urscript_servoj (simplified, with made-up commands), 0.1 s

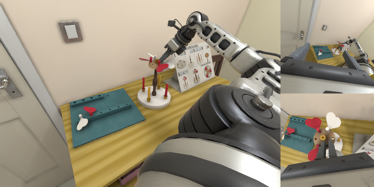R joints 109 113 -85 89 -84 78 -21, 313 -643 258, 59 -3 -81, -6 -100 -1, 10. L joints 62 32 13 126 -81 95 24, 344 167 499, 45 -88 -17, -86 -48 20, 110. Torso joints 418. Base. Head -58 37. Camera 86 -72 486, 43 -68 -59, -84 -54 0
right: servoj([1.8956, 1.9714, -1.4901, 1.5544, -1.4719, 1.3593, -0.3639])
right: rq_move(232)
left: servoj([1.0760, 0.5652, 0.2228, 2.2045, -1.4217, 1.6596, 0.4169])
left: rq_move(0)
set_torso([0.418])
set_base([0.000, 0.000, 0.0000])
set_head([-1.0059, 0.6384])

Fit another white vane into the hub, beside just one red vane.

right: servoj([1.8941, 1.9741, -1.4903, 1.5588, -1.4722, 1.3561, -0.3632])
right: rq_move(197)
left: servoj([1.0786, 0.5661, 0.2230, 2.2028, -1.4204, 1.6602, 0.4177])
